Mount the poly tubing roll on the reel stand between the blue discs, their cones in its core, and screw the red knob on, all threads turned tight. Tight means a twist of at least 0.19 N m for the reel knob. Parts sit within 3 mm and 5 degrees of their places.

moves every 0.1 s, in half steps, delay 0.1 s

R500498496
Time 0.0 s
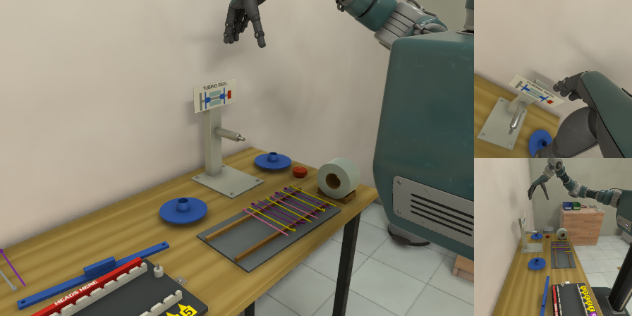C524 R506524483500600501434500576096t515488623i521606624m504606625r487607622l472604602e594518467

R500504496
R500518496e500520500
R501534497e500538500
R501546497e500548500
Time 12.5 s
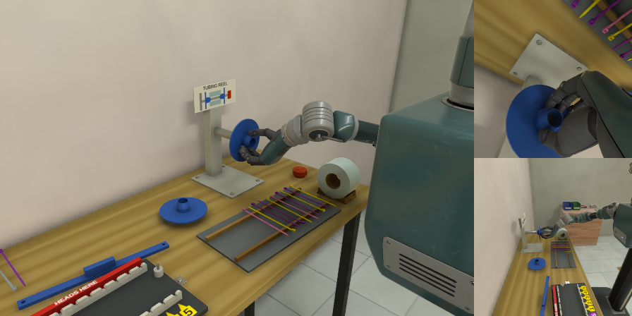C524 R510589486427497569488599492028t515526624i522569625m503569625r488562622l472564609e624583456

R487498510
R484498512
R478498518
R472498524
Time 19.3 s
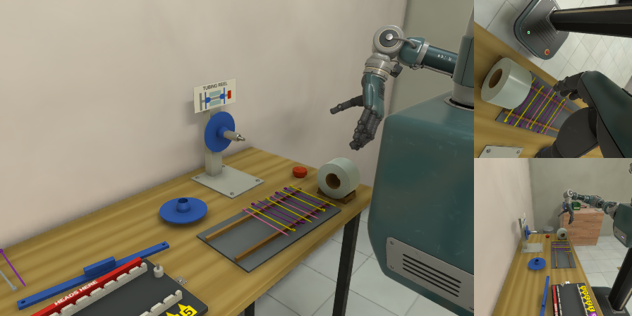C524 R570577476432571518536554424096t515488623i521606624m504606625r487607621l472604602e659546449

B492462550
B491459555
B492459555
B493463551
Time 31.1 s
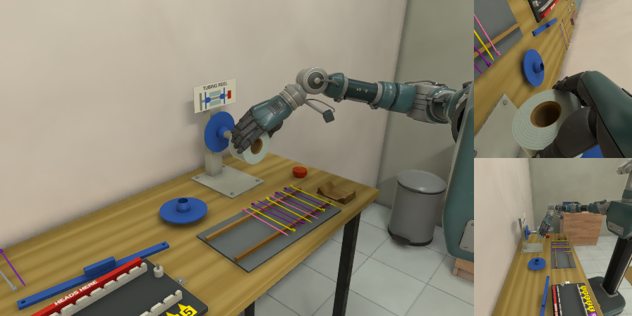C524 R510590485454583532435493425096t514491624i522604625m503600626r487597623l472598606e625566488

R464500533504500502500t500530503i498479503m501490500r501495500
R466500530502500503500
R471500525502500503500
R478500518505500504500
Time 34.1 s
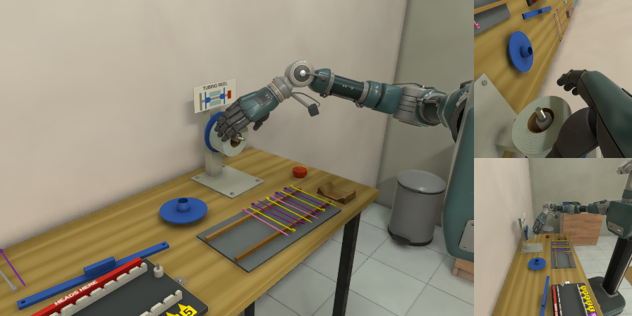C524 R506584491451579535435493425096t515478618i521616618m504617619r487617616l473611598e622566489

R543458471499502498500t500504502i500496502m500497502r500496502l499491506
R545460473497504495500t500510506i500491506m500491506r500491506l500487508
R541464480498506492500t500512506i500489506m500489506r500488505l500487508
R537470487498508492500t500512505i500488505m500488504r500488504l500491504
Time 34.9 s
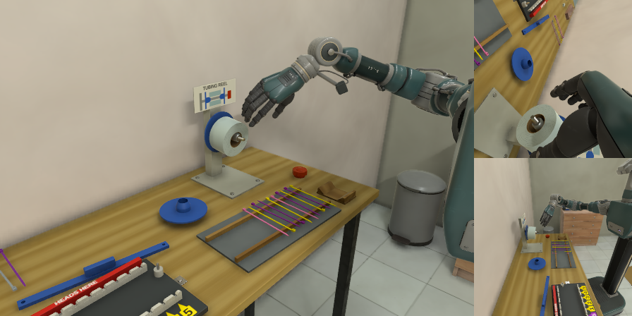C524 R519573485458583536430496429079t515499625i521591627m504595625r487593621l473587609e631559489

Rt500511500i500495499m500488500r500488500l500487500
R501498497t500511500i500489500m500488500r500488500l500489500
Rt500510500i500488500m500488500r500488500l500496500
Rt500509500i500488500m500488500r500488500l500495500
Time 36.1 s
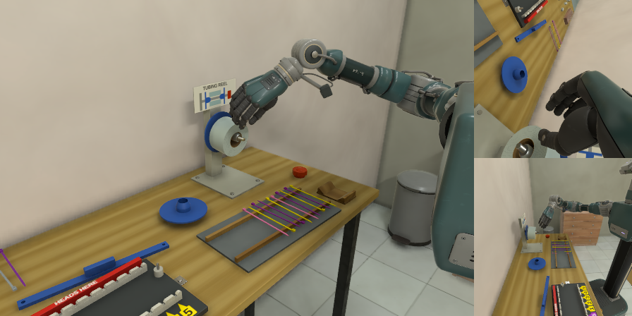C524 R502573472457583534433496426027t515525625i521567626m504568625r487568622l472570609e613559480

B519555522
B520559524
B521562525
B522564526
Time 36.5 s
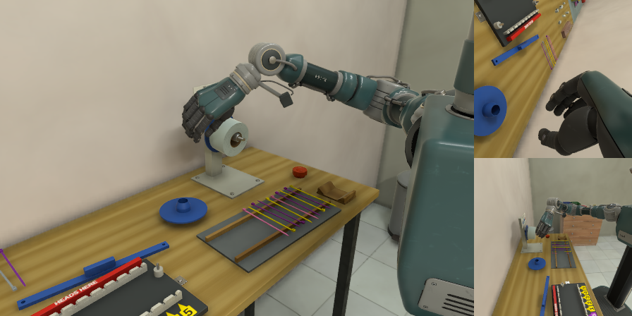C524 R474573446454583531438496422027t515526625i521567626m504568625r487568622l472570609e585559463

B522564527
B521563526
B520561525
B520557523
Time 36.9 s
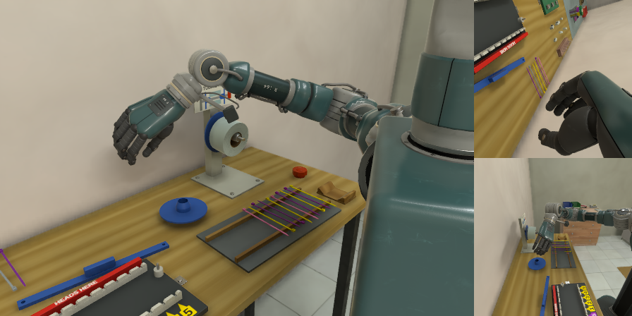C524 R446573417452583528444496417027t515526625i521567626m504568625r487568622l472570609e555559441

B518552522
B516545519
B513538516
B511530512
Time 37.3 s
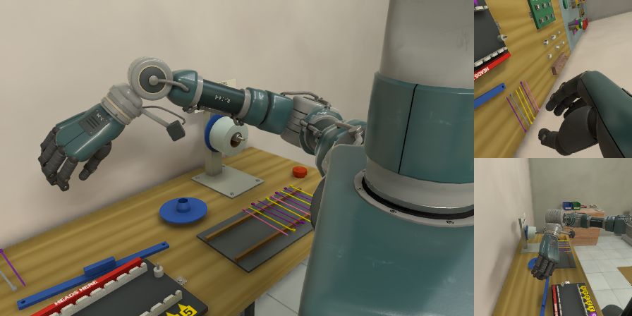C524 R426573393451583525449496414027t515526625i521567626m504568625r487568622l472570609e535558424

B508521509
B504512505
hold
hold
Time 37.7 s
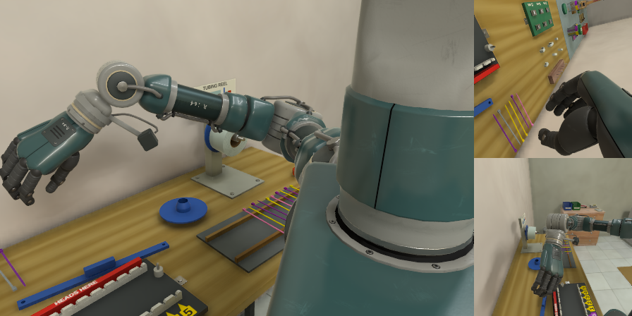C524 R421573386450583524451496413027t515526625i521567626m504568625r487568622l472570609e528558419

hold
hold
hold
hold
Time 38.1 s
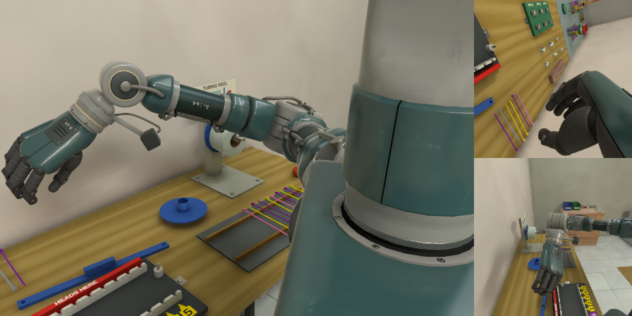C524 R421573386450583524451496413027t515526625i521567626m504568625r487568622l472570609e528559419

hold
hold
R508508509500504496500
R513518522500510488500
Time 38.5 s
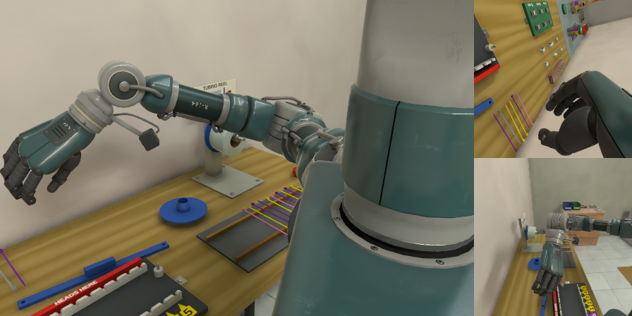C524 R422574387451584524450496413027t515526625i521567626m504568625r487568622l472570609e529559419

R518526538500516484500
R523532547499520479500
R528536553499522475500
R528538558501524474500
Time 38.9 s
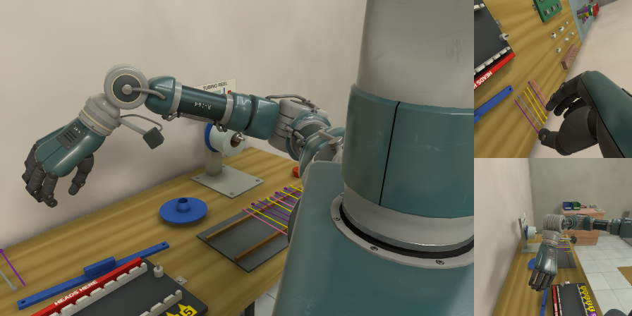C524 R427581397469590529438504421027t515526625i521567626m504568625r487568622l472570609e531557419

R529540560501524474500
R529542560501524474500
R526542559501524474500
R526540559501524474500
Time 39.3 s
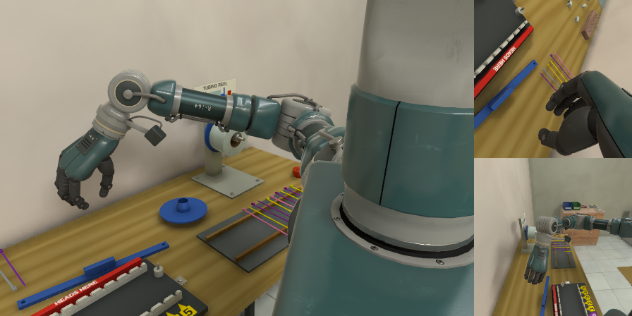C524 R434591411493594532427517434027t515526625i521567626m504568625r487568622l472570609e532557419

R529540560499524475500
R529540560499522475500
R527542561501522474500
R527542561501524474500
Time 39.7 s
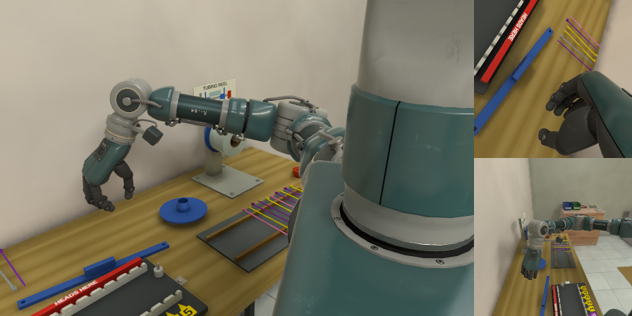C524 R441600425517594531421531447027t515526625i521567626m504568625r487568622l472570609e530559419

R527542561501524474500
R527542561501524474500
R527540556500522477500
R525536553501520478500
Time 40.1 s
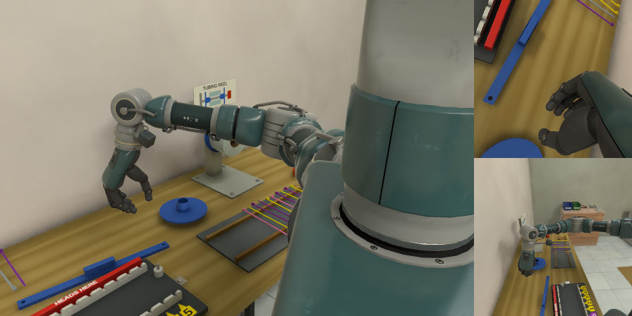C524 R448609438539589524420546461027t515526625i521567626m504568625r487568622l472570609e525561418

R521530543501516483500
R516522530502512487500
R509510515502506492500
R504502502501502497500
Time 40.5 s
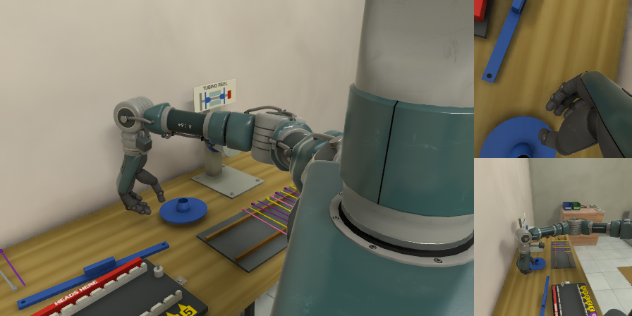C524 R452614445551584520422555468027t515526625i521567626m504568625r487568622l472570609e521563417

hold
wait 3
R502496499
hold
hold
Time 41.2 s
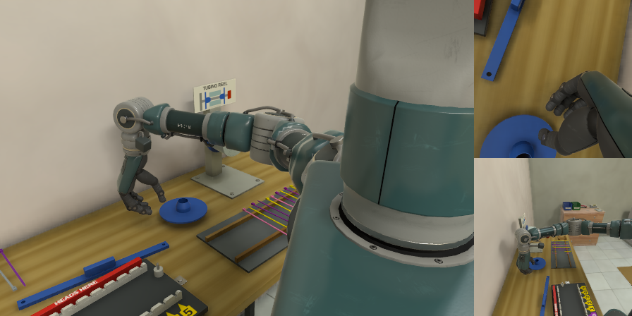C524 R452614446551584520422555469027t515526625i521567626m504568625r487568622l472570609e521562417

hold
R509510499
R515520502501500502500
R516524504
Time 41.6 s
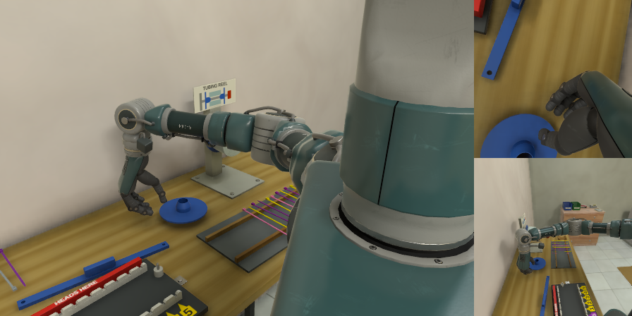C524 R453616446550584521422554469027t515526625i521567626m504568625r487568622l472570609e523563418

R511524503
R509520499
R509514499
R510506501
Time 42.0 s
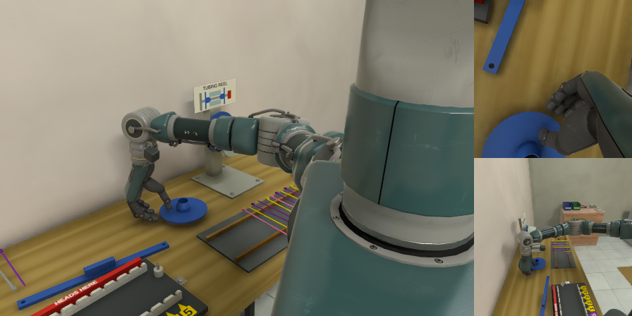C524 R455621447550584521422554469027t515526625i521567626m504568625r487568622l472570609e524564418

R511500503
R511498503502500496500
R510496501505500490500
R505494497509500480500
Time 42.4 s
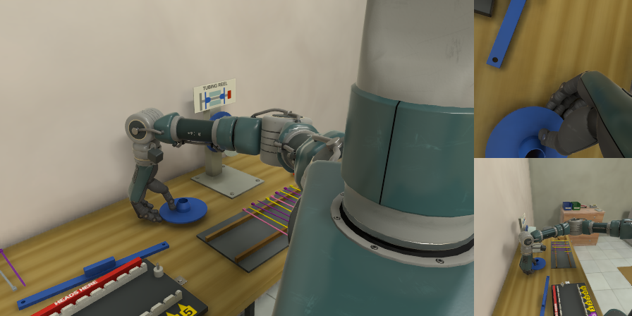C524 R457621448553582522424557470027t515526625i521567626m504567625r487568622l472570609e525563418

R501490497511500475500
R501488497511500472500
R503486498513500471500
R503488498512500474500
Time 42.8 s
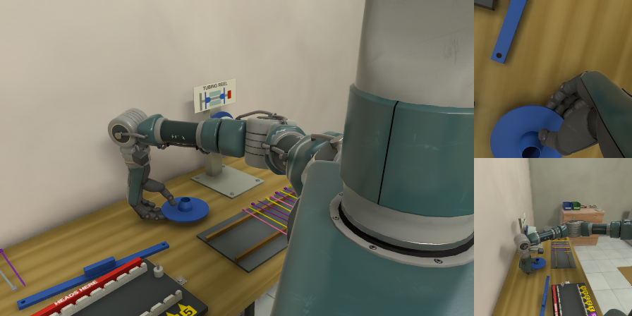C524 R458618448568567528437574475027t515526625i521567626m504567625r487568622l472570609e516564416

R503488498508500479500t500504500i500496500m500497500r500497500l500497500
R502494499504500488500t500506500i500494500m500495500r500495500l500495500
R501500497t500506500m500495500r500495500l500495500
R500504496t500506500i500494500m500495500r500495500l500495500
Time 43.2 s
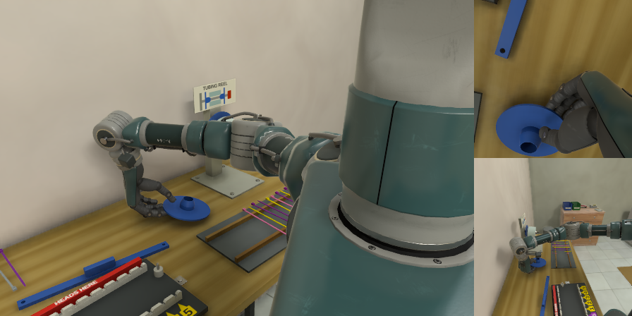C524 R458617448575559530445581479017t515531625i521563626m504563625r487564622l472565609e511564415

R498504497t500506500i500494500m500495500r500495500l500495500
R498504497t500506500i500494500m500495500r500495500l500495500
R498502497t500506500i500493500m500495500r500495500l500495500
Rt500506500i500493500m500495500r500495500l500495500
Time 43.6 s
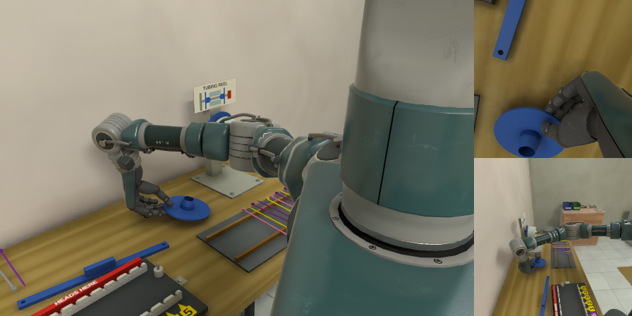C524 R458618448575559531445581478005t515537625i521556626m504558626r487558622l472560609e510565414

Rt500506499i500496499m500495499r500495500l500495500
R502498496t500501499i500498499m500497500r500495500l501495500
Rt501512496i500492497m500498499r500492500l501493500
R503496498t502520493i499488496m500497498r501498499
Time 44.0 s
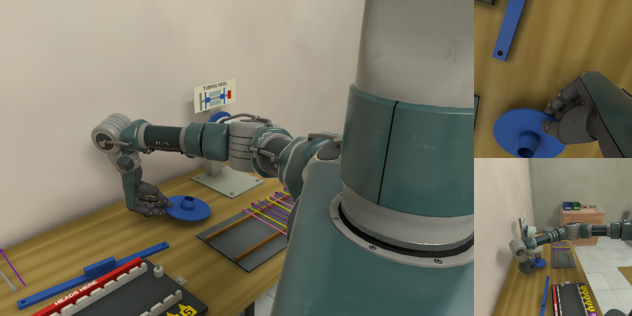C524 R457618448575559531445581478002t515538625i521555626m504554626r487553622l472553609e510565414

R504480500496502509500t502526489i499485494m500496497r501497499
R507462500492502521500r501496498
R511450503490502530500t502524490i499485494m500495498r500496498
R513444502487502533500
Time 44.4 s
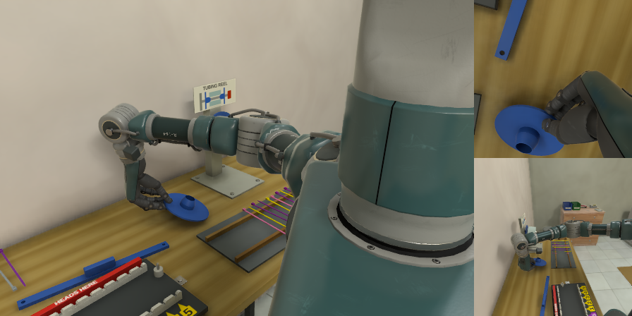C524 R458612449566570527435572475000t516540625i521554626m504554625r487552622l473549609e518562417

R511446503487504536500i498484494r501496498
R512454504487504536500
R514460503486504534500t501523490r501498499
R514464503486502534500
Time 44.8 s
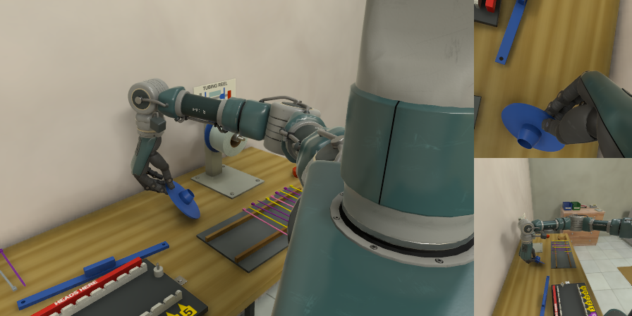C524 R460603449546587517418549471000t516540625i520554627m504553625r488550621l473549609e531557419

R516468504488502535500
R516472504488504535500
R516476504487504536500m501497498r500499500
R515480502487502536500
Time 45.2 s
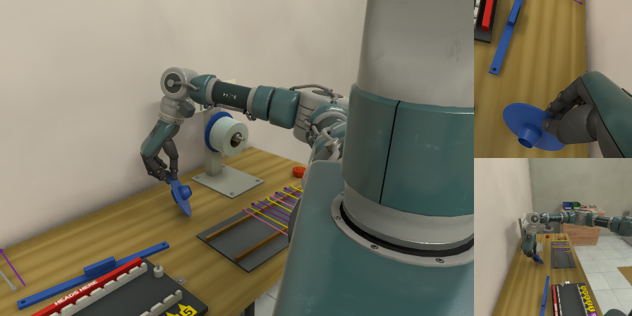C524 R462598450521597508408522469000t515540625i519554626m504553625r488551621l473549609e545551419

R515484502488502535500
R515488502488504535500
R516492504488504535500
R516494504489504537500
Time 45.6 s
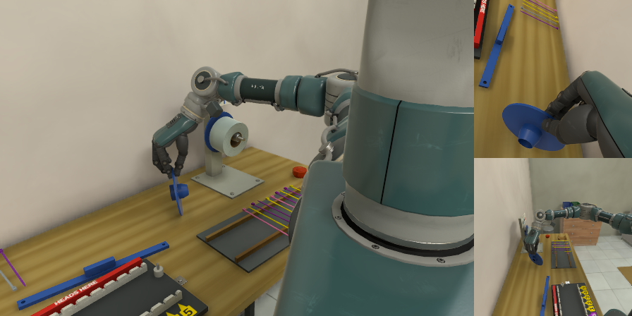C524 R464595451495600499405495470000t515540625i519554626m505553624r488551621l473549609e557542417

R515496502488502538500
R515500502487502536500
R515504502488504535500
R515508502489504537500t500523490m500498499
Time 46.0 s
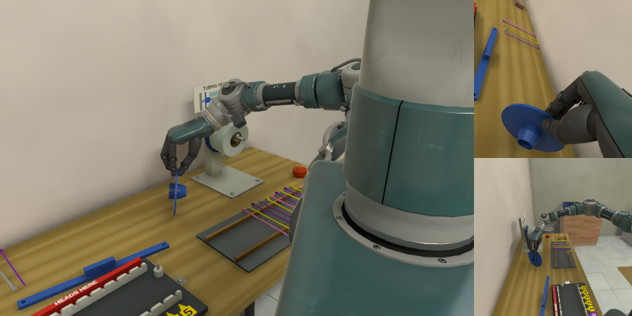C524 R467596452468594491409467474000t515540625i519554626m505553624r488551622l473549609e563538414

R514510501489502537500
R514514501489502537500
R516518500492502533500
R518522503493502527500
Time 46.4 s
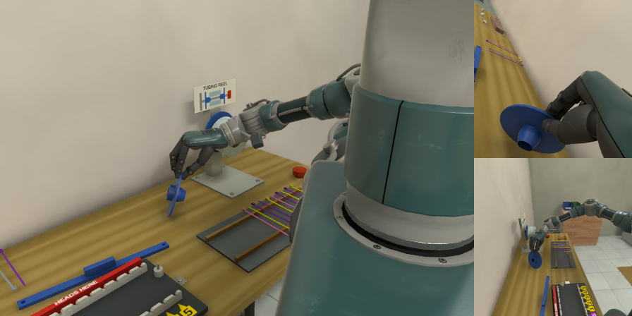C524 R469599453444582486421443478000t515540625i519554627m505554625r487552622l473549609e565539414

R524530504495502519500
R529538506
R531540505499500503500
R530540503499500503500
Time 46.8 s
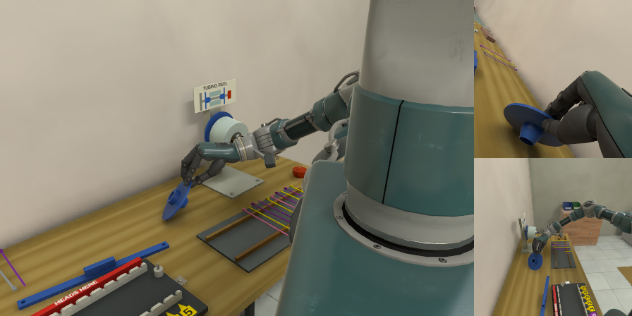C524 R475606454437576485427435481000t515540625i519554626m505554624r487552622l473549609e563542415

R528538504499500503500
R524532504t501518494i500488496m500498500
R520526502501500502500t500507498i500496499m500499500r500499500
R517522501t500501499i500501500m500501500r500501500
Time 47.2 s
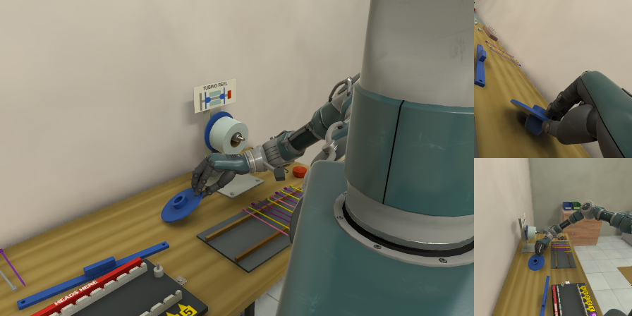C524 R480613456435574484428433481001t514537626i519553626m504553625r487552622l473549609e560544416

R512520500500500500500t500501499i500503500m500502500r500502500l500502500
R509518499t501504499i500501500m500500499r500499500l500499500
R510512501501500497500t501504499i500502500m500501500r500501500l500501500
R514506501501500495500t501503499i500504500m500502500r500502500l500503500
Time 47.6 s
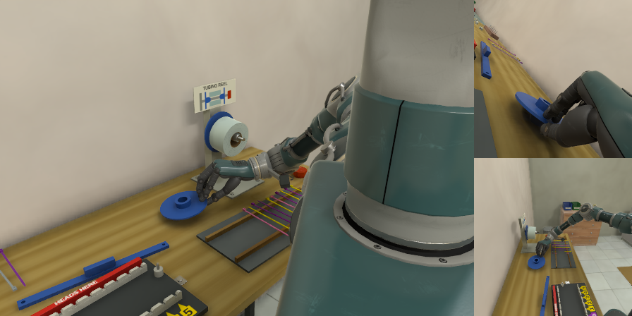C524 R482617456435574484428433481006t514533626i519553626m504555624r487552622l473550609e559546416

R517494501503500489500t501498498i500513498m500510500r500508499l499512501
R514480501505500481500t501492498i500517497m500513500r500514500l499517500
R501468495507498473500t501485498i501522497m500519501r500517500l499520500e530478491
R488464491509496469500t500483500i501518500m500517501r500518500l500518500
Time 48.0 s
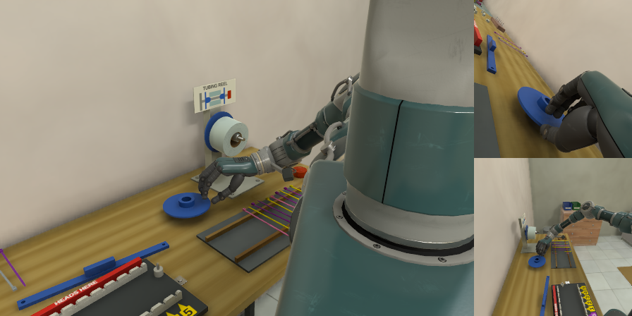C524 R485615457446583486420444478027t515527624i520569624m504568625r487565622l472566610e564542415

R472468489513492467500t500484500i501514501m500517500r500512500l499517500
R464476487513490467500i501507501m500509500r500512500l501513499
R458480485513488467500m500503500
R458480485512488465500
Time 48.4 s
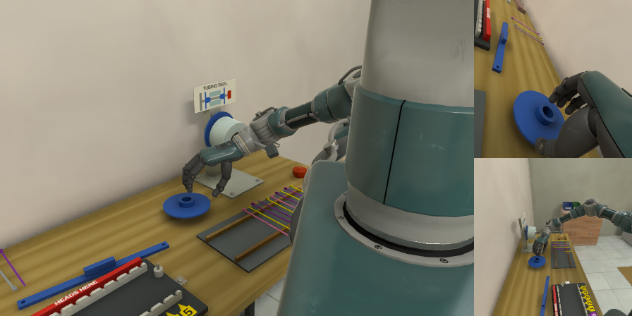C524 R478610455469595492411468468056t515512624i521582625m504583625r487581622l472584609e564539414

R458482485512488465500
R460482484513488467500
R466484486511490472500
R474488488510494478500
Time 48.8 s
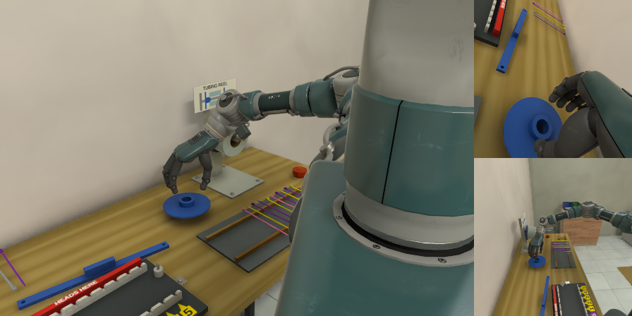C524 R471606452493600498409493459057t515511624i521583625m504582625r487583622l472585609e557543417

R486492492506496487500
hold
hold
hold
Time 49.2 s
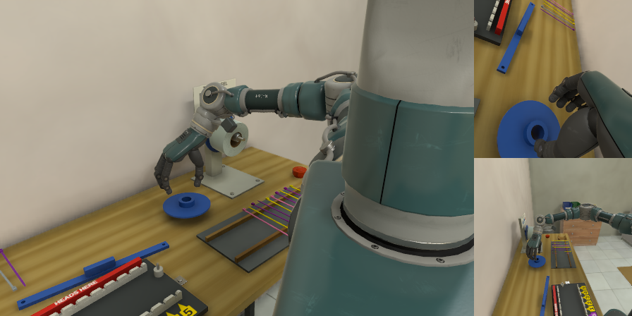C524 R469605452499600501409500458057t515511624i521583625m504582625r487583622l472585609e555545417

hold
hold
R504510502501500497500
R508524505
R509534506499500498500
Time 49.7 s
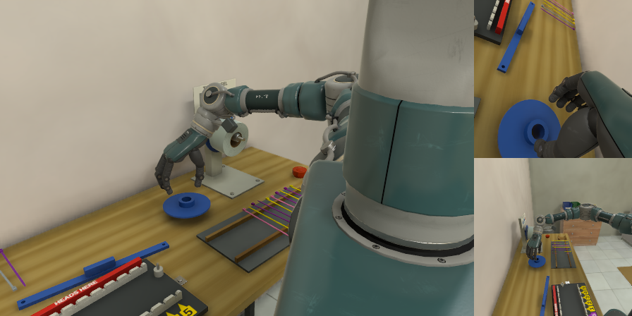C524 R469607453500600501409501458057t515511624i521583625m504582625r487583622l472585609e554546418

R508538505
R505534501
R503526498
R502516499
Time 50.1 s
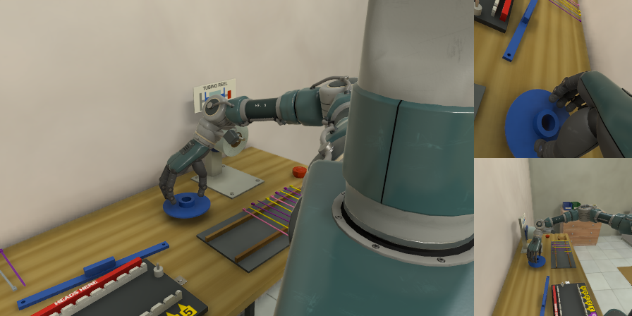C524 R471615454501600500409501458057t515511624i521583625m504582625r487583622l472585609e553547418

R501508497
R502504496
R502500496
hold
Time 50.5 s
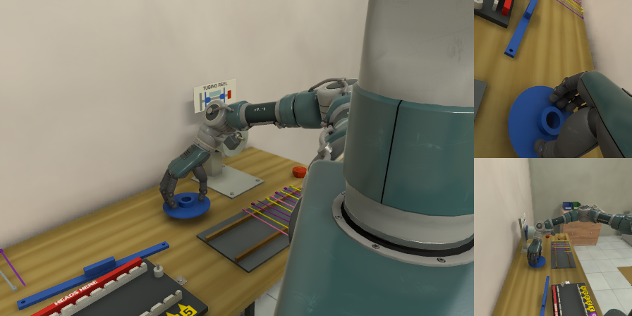C524 R471617454500600500409501458057t515511624i521583625m504582625r487583622l472585609e553548418

hold
Rm499500500
Rt500504500i500497500m499497500r500497500l500496500
Rt500510500i500492500m500492500r500492500l500490500
R501500497t500513500i500488500m500488500r500488500l500487500
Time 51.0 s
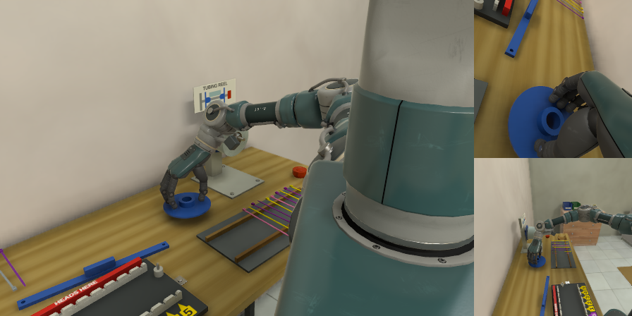C524 R471617454500600500409501458051t515514624i521580625m504579625r487580622l472581609e553548418

Rt500511500i500488500m500488500r500488500l500487500
Rt500510500i500488500m500489500r500489500l500494500
Rt500503499i500499499m500501499r500497500l500499500
Rt501515496i500497498m501499498
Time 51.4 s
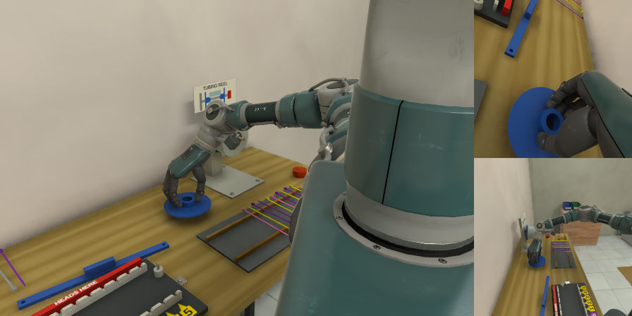C524 R471617454500600500409501458034t515521625i521568626m504570626r487567622l472570609e553548418

Rt502527491i499493497m501496497
Rt503527491i499489497m500493497
R501496497t502526492i499485497m500488497r500499500l500499500
R501492497i500484496m500487497r500497500l500497500
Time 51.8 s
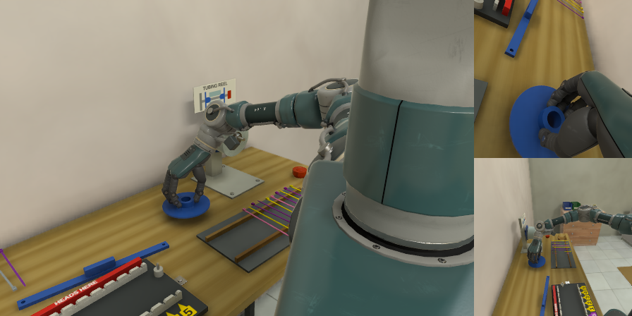C524 R471617454501600500409501458031t516526623i521571625m503573625r487568622l472571609e553548418

R501480497t501517496i500488498m501489498
R501466497t501516496i500489498
R503454498503500501500
R506446499504498500500t501520494
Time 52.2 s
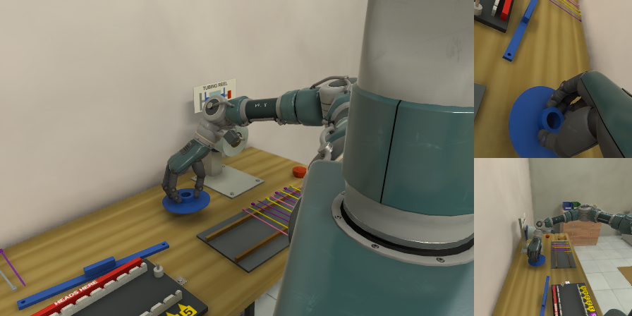C524 R471611454501600501409501458032t515524624i521569625m504571625r487566622l472568609e554546418

R512450497509492499500t501524493i499489497
R518460499516488500500t502527492i499487497m500490497
R526474501522484501500t502528491i499486496m500489496
R532484502526480501500t502529490i499484495m501486496r500499500l500498500
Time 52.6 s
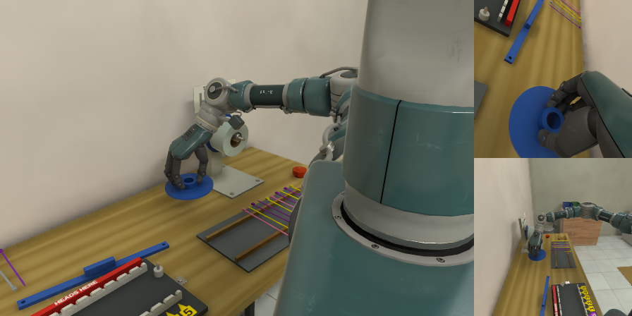C524 R474603455500599512413506451031t516525624i521570625m503572626r487566622l472568609e559541416

R534490503529478499500m501486496r500498500
R535490504529478499500e531478486
R535492504531478500500e531478486
R537492503531476500500e535480484
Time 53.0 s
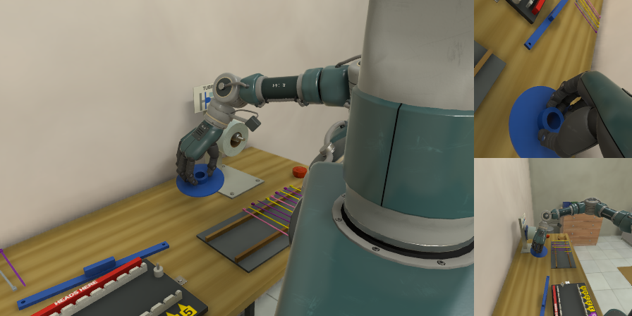C524 R482601457497594534423519440031t516525624i521569625m504571626r487564622l472566609e566535413

R536492502529476499500e534478482
R536492502529478499500e533476480
R537494503531478500500e531474479
R537494503531478500500
